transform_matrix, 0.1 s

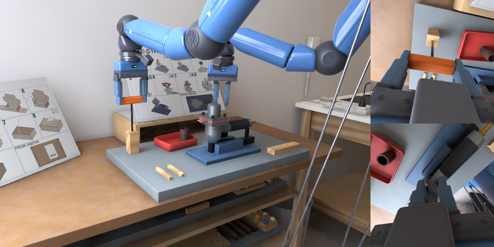R 490 34 204, 2 -1 -100, -67 -74 -1, 24. L 628 297 213, 0 0 -100, -2 -100 0, 75. Base. Camera -310 746 419, 79 -56 -27, -57 -82 2
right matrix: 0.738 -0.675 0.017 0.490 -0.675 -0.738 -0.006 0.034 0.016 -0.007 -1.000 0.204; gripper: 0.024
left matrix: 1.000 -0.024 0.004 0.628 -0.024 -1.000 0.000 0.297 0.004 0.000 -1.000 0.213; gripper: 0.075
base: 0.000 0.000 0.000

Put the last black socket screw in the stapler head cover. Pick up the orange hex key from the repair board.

right matrix: 0.826 -0.562 0.050 0.489 -0.562 -0.827 -0.018 -0.005 0.052 -0.013 -0.999 0.208; gripper: 0.053
left matrix: 1.000 -0.024 0.001 0.628 -0.024 -1.000 -0.001 0.297 0.001 0.001 -1.000 0.235; gripper: 0.065
